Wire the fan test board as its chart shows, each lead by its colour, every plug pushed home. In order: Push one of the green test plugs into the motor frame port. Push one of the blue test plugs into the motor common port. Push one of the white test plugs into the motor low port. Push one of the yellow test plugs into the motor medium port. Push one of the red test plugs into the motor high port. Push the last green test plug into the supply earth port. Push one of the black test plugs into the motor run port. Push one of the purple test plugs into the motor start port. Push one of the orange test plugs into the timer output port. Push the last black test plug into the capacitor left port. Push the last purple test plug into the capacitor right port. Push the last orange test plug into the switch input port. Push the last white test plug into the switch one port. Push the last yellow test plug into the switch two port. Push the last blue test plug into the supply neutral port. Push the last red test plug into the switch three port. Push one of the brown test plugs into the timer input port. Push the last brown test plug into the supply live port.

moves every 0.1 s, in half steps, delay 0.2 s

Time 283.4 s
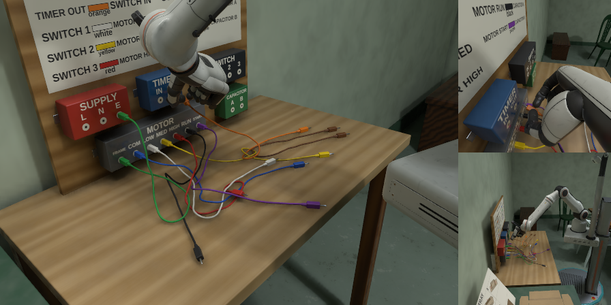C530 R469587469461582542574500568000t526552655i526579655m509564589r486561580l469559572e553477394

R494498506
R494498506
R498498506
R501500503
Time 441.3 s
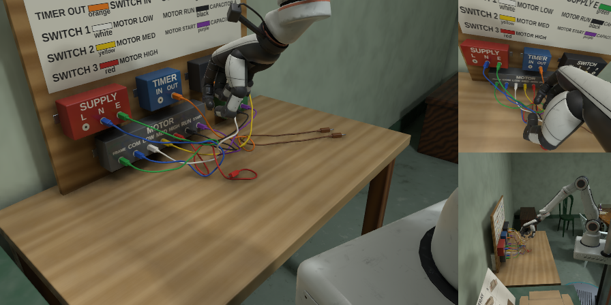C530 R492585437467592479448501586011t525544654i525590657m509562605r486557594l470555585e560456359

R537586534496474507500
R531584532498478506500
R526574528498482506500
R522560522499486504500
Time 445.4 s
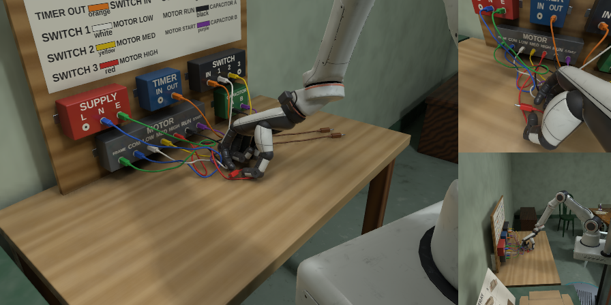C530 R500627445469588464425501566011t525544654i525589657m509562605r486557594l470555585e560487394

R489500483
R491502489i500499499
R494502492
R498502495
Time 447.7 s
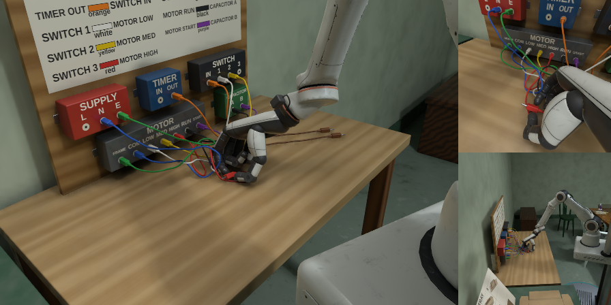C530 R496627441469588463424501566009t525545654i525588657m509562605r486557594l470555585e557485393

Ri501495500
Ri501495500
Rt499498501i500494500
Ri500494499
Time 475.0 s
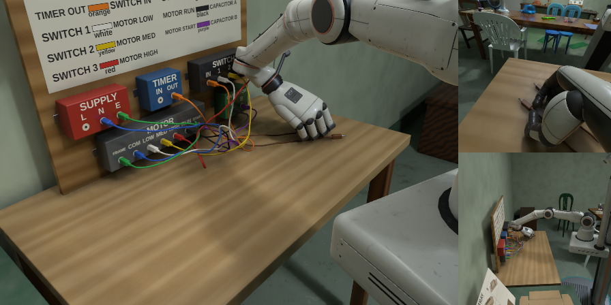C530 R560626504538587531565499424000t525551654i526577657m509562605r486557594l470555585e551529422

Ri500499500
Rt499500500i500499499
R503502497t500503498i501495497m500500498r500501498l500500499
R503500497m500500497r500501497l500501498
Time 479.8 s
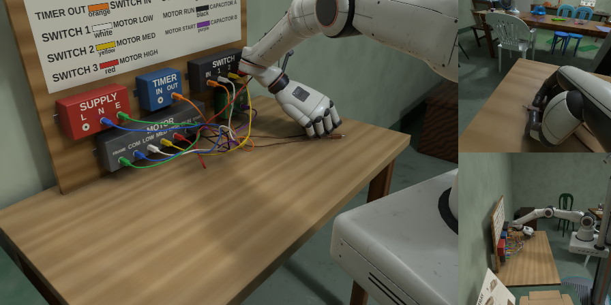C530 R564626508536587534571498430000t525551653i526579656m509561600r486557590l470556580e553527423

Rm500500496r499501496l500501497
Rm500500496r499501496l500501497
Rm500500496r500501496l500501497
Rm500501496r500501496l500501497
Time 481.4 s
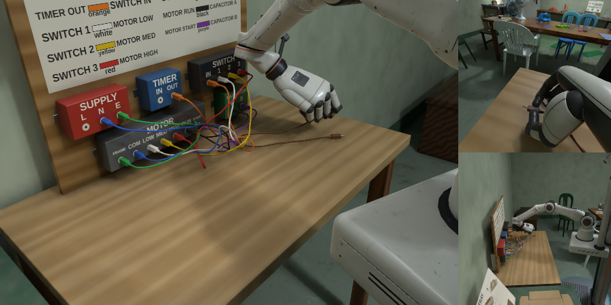C530 R561609504534587536578495437000t524551654i526579657m510564588r486561578l469560571e551505416

R458414450497474490500t503518491i504483489
R450422449495470490500t503520490i504481488
R442438448498468489500
R433452449498466489500
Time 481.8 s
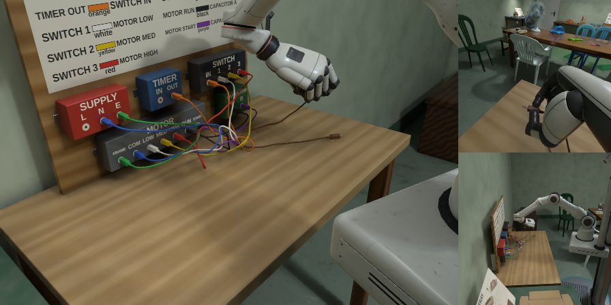C530 R552590494532585542588489455000t524552654i526579657m510564589r485561579l469560572e548485403

R428468452498466489500
R423478454499466491500
R422486456498466493500
R424488457498466493500
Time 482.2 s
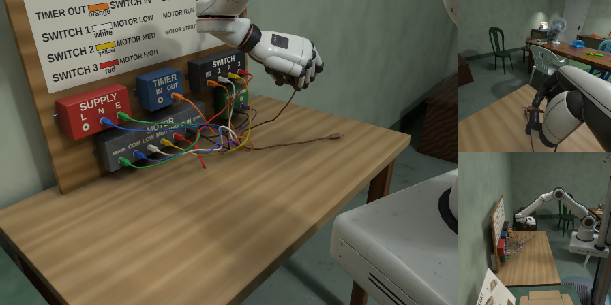C530 R537581484526584548596482480000t524552654i527579657m510564589r485561579l469560572e543476391

R422488456498464493500
R424490457500464494500
R423490459500464494500
R423492459500464494500
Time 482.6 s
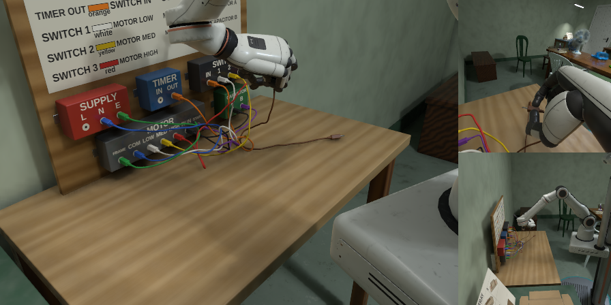C530 R519578475517583553597476506000t524552654i527579657m510564589r485561579l469560572e539472381

R422492462499464496500
R420492462499464496500
R417494465499464496500
R416494469499464496500
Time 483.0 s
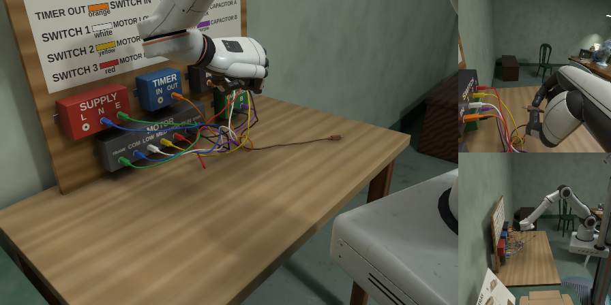C530 R498577465505582557589470535000t524552654i527579657m510564589r485561579l469560572e536470373

R415492471499464496500
R416490473499464496500
R424492476499466496500t505519490
R434498482501472498500
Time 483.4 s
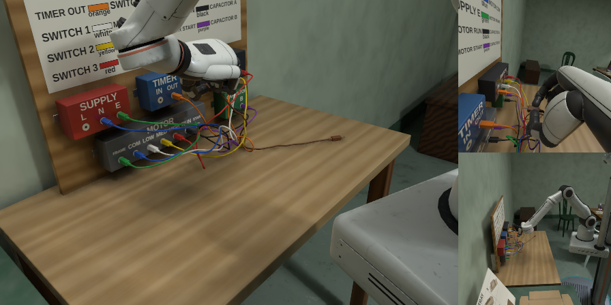C530 R481576459495582557577467554000t524552654i527579657m510564589r485561579l469560572e533470368

R454518497500484500500
R475538512
R488542515
R492534510
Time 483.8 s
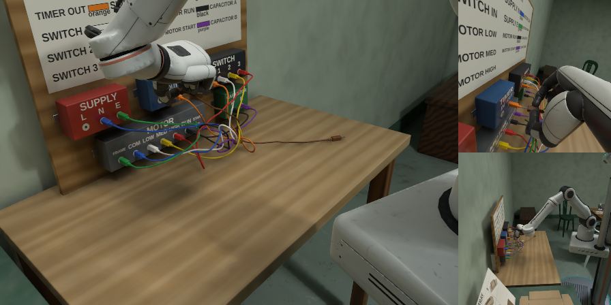C530 R468578457489583555566465566000t524552654i527579657m510564589r485561579l469560572e529474367

R496522505
R499514504t504515492i502484490m500500499r500501499
Rt504511495i502488493m500501498r500501498l500500499
Rt503508497i502491495
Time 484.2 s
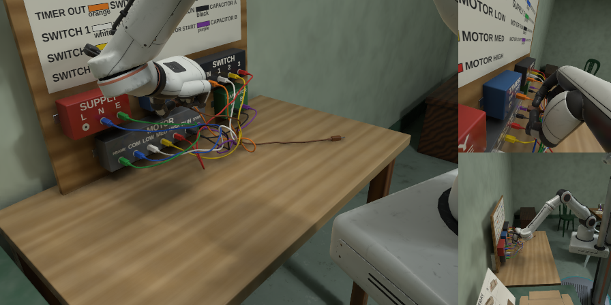C530 R465585459488583555567465566000t524552654i527579657m510564589r485561579l469560572e526478369

Rm499500500r500500499
Rl501500501
hold
hold
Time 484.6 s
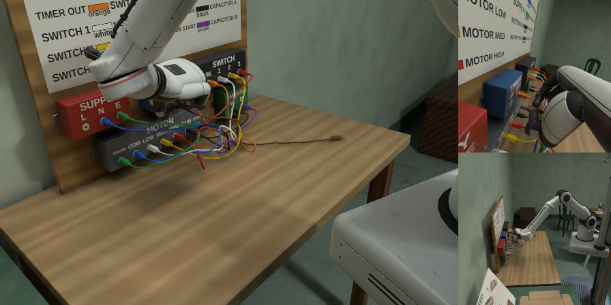C530 R465586459488583555567465566000t525551654i526579657m509564588r486561578l468560571e526478369

R504498499
hold
hold
hold
hold
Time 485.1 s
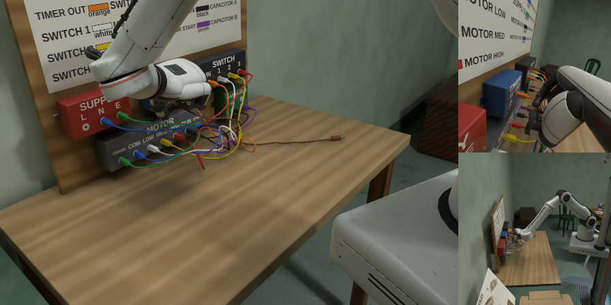C530 R465586459488583555567465566000t525551654i526579657m509564588r486561578l468560572e526478369

hold
R493496508500496500500
R482494515500492500500
R482496515
R487496513
R490498509
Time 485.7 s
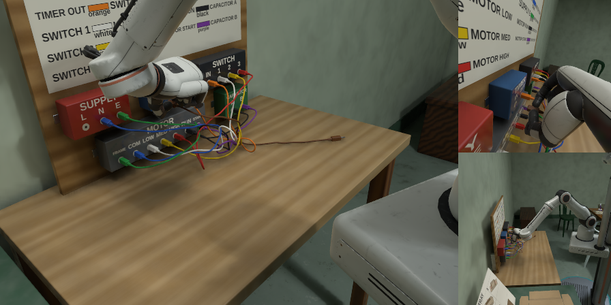C530 R462586462486583555564465568000t525551654i526579657m509564588r486561578l468560572e525479370

R493498508
R494498506
R496498507
hold
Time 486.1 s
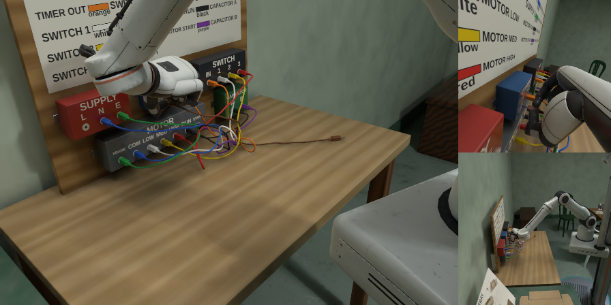C530 R460586464486583555564465568000t525551654i526579657m509564588r486561578l468560572e524481371

R501498503
R503500503t503510496i502490495m501500501r500500501l501499501
hold
Rt503512495i502488494
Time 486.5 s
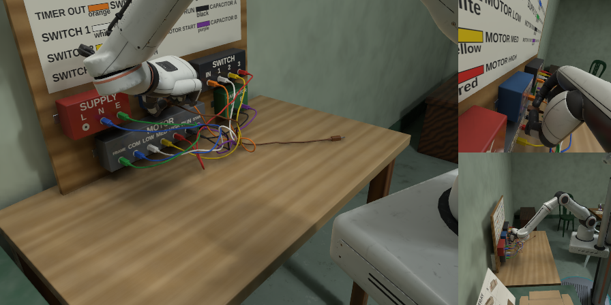C530 R459586465486583555564465568000t525551654i526579657m509564588r486561579l469560572e524481372

R501498503t503514494i503486492
R499498502t503516493i503485491
R497496501t503518491i503483489
Rt504519490i503480487
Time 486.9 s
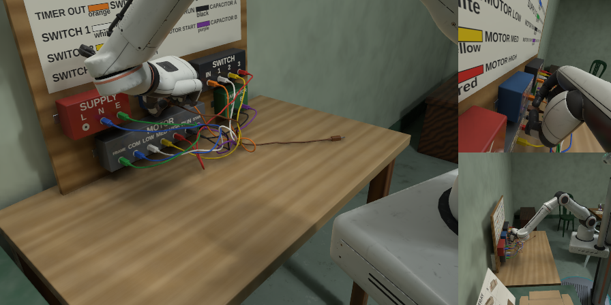C530 R460586465486583555564465568000t525552654i528579657m510564589r486561580l469559572e524481372

R497498501i503480488
hold
hold
hold
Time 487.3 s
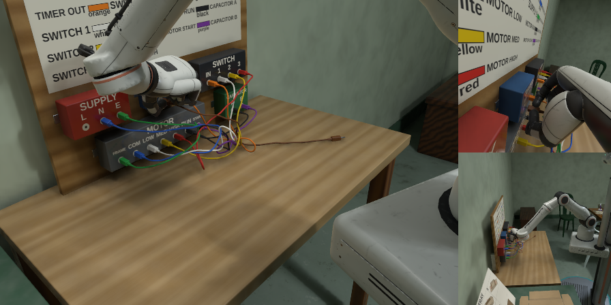C530 R459586465486583555564465568000t525552654i528579657m510564589r486561580l469559572e524482372

hold
R498498499
R496498501
R493498502
R491500501
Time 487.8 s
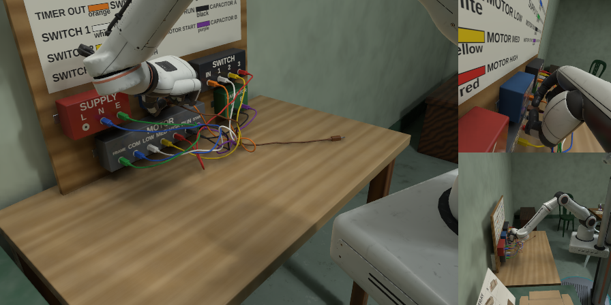C530 R459586465486583555564465568000t525552654i528579657m510564589r486561580l469559572e523482372

R490500503
R490498503
R488498504
R488500504500498500500
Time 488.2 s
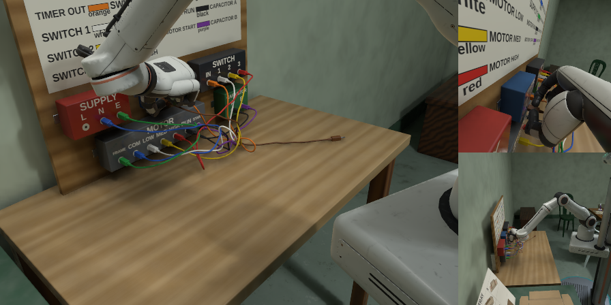C530 R458586466486583555565465568000t525552654i528579657m510564589r486561580l469559572e523483372

R487500506
R488500504
R490498503
R488498504
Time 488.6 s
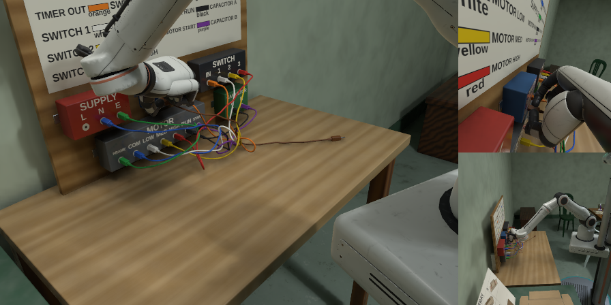C530 R457586466486582555565466568000t525552654i528580657m510564589r486561580l469559572e522483373

R487498506
R485498506t502519491
hold
hold
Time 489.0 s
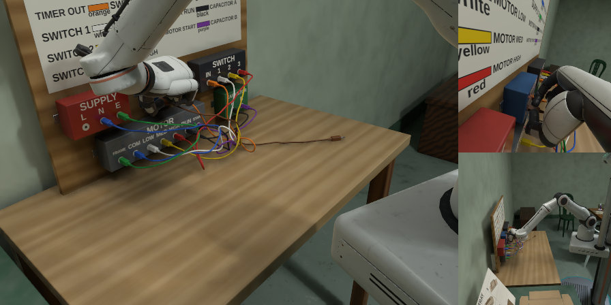C530 R457586467486582555565466568000t524553653i528580657m510564589r486561580l469559572e522484373

R488500504
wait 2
R488498504
R487496502
hold
R487494502
R485498501
R483500500
R484504503
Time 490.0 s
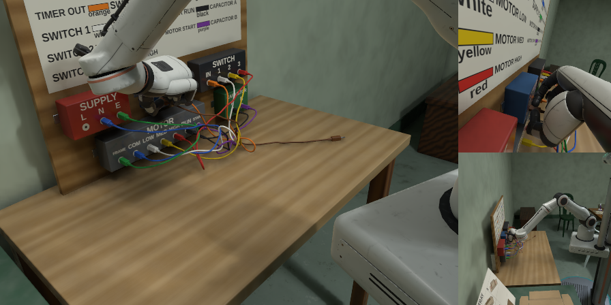C530 R457586467486582555565466568000t522554653i528581657m510564589r486561580l469559572e522484373

R488506504
R491504507
R493502508
R491500507
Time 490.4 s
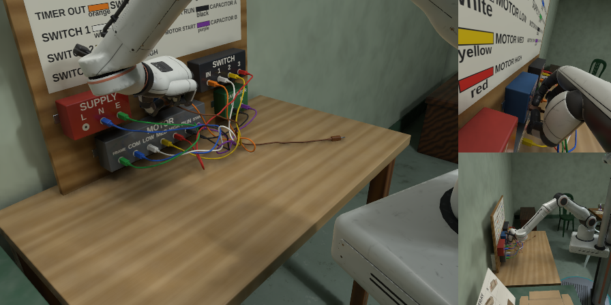C530 R457586467486582555565466568000t522554653i528581657m510564589r486561580l469559572e522484373

R489498507
R488498504
R488500504
R488500504
R488500504
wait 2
R494498504t503509496i501489494
R500498506t499500500i500499500
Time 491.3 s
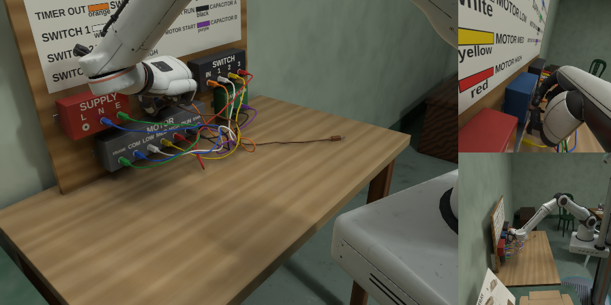C530 R457586467486582555565466568000t522554653i528581657m510564589r486561580l469559572e522484373

Rt500499500i500501500
Rt501499500i500502500
R501498503t501498500i500502500
Rt501498500i500503501
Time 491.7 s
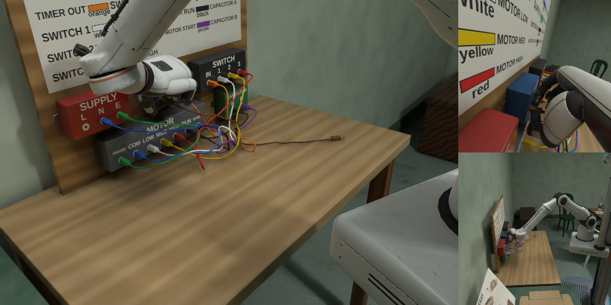C530 R456586467486582555564465568000t521552654i528582657m510564589r486561580l469559572e522484373

Rt501492501i498508500m500498506r500497504l501498504
R502496501t502493501i498509500m500497510r500496505l500498504
R505490498t502496501i497508500m499497511r500497509l501498508
R509484493i498503500m499500509r500499507l501499506
R515478482i499498500m499501506r500500506
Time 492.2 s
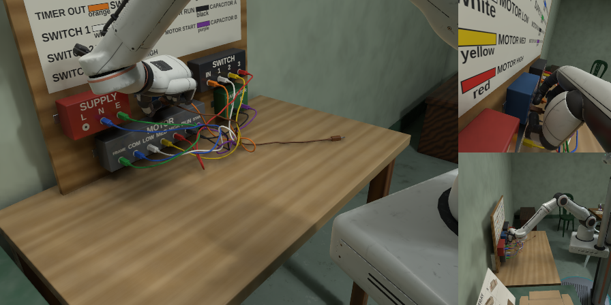C530 R456586467486583555564465569010t523544654i526590657m510561597r486558584l469557576e523483373

R521474476m500501504r500500503l500500502
R526472473r500500503l500500502
R525478477l500500502
R515488486r500500502
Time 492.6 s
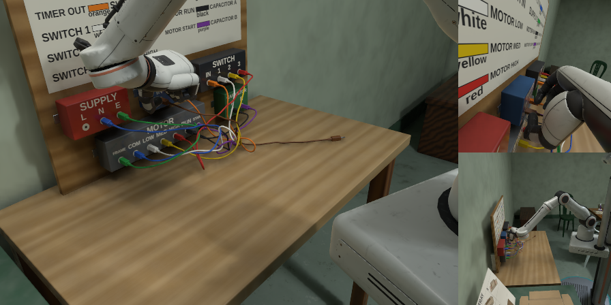C530 R459581464486582555564465569010t524545655i525590657m509562604r486557592l469556582e526477370

R506496494l501499501
Rl501499501
hold
R504496499
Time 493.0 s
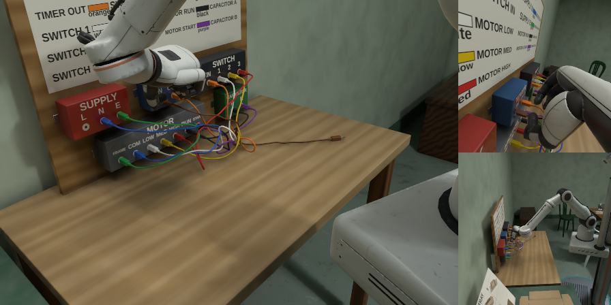C530 R462579461486583555564465569010t524545655i525590657m509562605r486557594l470556584e528476369

R516494503501508503500
R529494508501516504500
R543496511501522504500
R553494512501526504500
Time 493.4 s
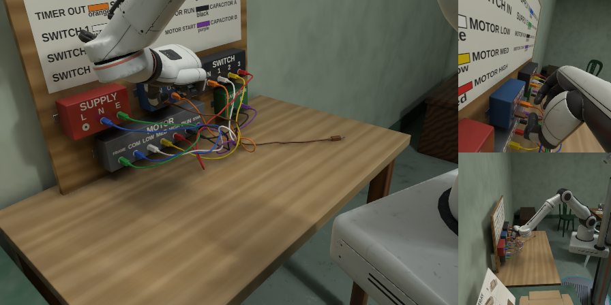C530 R466579462489582556570467563010t524545655i525590657m509562605r486557594l470555585e528476369

R561494515501530504500
R564496518502534505500
R566500518502536505500
R566500517502536507500
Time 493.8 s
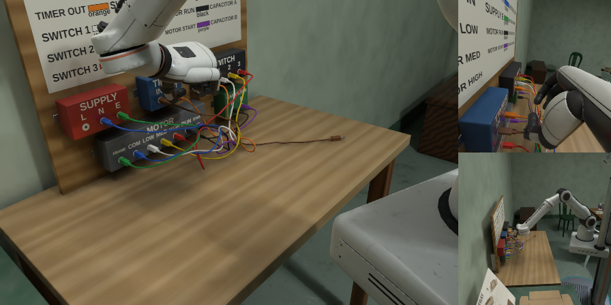C530 R477578465497581558582469548010t524545655i525590657m509562605r486557594l470555585e529476372

R566502517502536507500
R566502517501536504500
R566504517501536504500
R566504517502536505500
